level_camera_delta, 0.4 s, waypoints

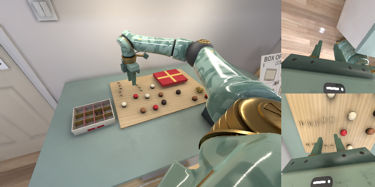R -48 356 506, 4 100 4, 52 1 -86, 38. L -518 351 -19, 0 100 0, 94 -1 34, 38. Base. Head -46 42. Camera 1239, 0 67 75, 100 0 0

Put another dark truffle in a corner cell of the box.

R500500500 L500500500 B521537437 E501500
